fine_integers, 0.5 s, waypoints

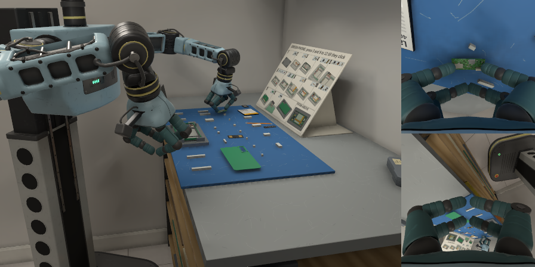R 418 -320 139, 7 33 -94, -98 19 0, 4, tips 19 -10 109, 19 10 109, -19 9 109, -19 -10 109. L 382 416 18, -21 15 -97, -57 -82 0, 34, tips 19 25 110, 19 -25 109, -19 -6 108, -19 6 108. Base. Camera 651 -918 401, -23 91 -33, 97 24 -1
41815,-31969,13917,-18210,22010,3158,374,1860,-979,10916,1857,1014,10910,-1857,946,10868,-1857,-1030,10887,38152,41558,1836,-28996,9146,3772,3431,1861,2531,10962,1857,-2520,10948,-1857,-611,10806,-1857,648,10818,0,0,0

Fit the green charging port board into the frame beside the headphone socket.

41803,-31999,13909,-18209,22007,3159,390,1859,-984,10911,1857,1096,10926,-1857,952,10860,-1857,-1037,10879,38124,41516,4750,-28994,9142,3790,1932,1861,2127,10758,1857,-1818,10643,-1857,-338,10618,-1857,245,10517,-4,1,-3
